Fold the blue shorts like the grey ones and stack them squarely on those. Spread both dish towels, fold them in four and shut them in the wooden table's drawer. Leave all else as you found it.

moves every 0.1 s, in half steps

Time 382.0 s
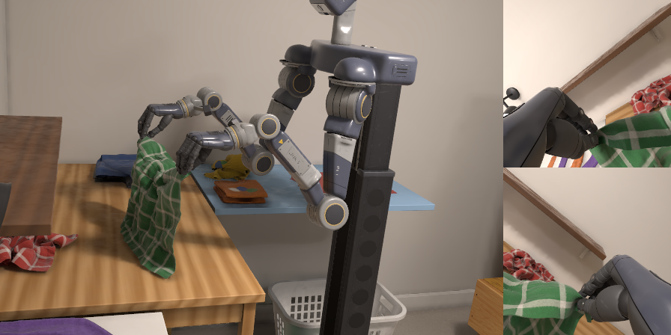C516 R427603671452584476424446463000t514541625i520552626m502550626r487546622l472549609e516629725 L465603591450584479577554533000t515464625i521450625m502450625r487453622l473451609e564632616

R486468531501508502500 L472468497501504502500
R485470529499508502500 L470468498501506502500
R485470529499508502500 L470470498499506502500
R486470531501508502500 L472470497498506501500
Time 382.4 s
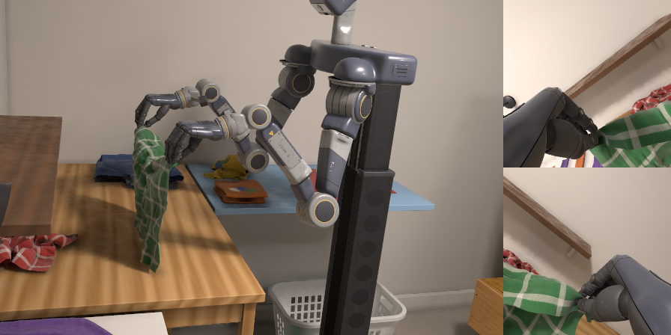C516 R423596677449584479423445468000t514541625i520552626m502550626r487546622l472549609e512627725 L458596591448584481578555529000t515464625i521450625m502450625r487453622l473451609e556628607

R487470530500508500500 L473470499
R487470528498508501500 L473468499501504502500
R485470529499508502500 L472470497499506502500
R486470531501508502500 L472470497499506502500
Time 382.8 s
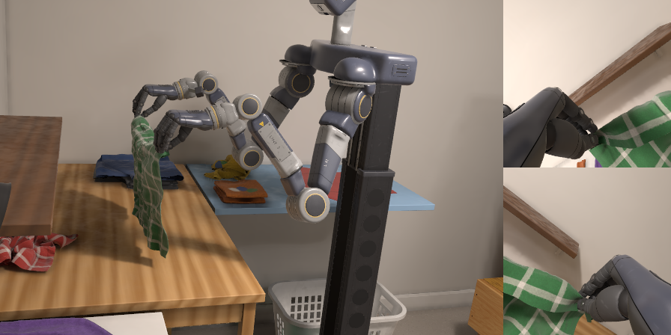C516 R420590683447583482421444473000t515541625i520552626m502550626r487546622l472549609e507624724 L451590590447583482579556526000t515464625i521450625m502450625r487453622l473451609e548623600

R487472528501508502500 L475470499499504502500
R493482519 L485482500
hold
L502498501
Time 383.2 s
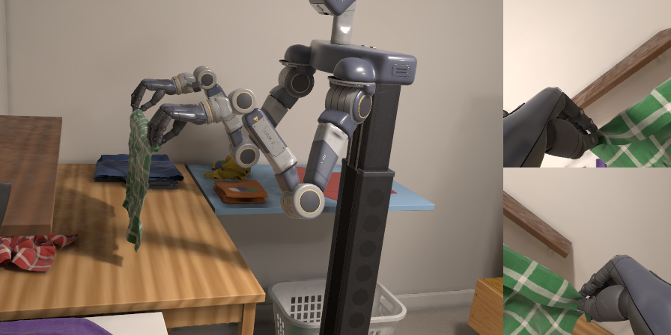C516 R418587687446583484421444475000t515541625i520552626m502550626r487546622l472549609e504623724 L448587590447583483579556525000t515464625i521450625m502450625r487453622l473451609e544620598

hold
L502498501500502500500
L502498499
hold
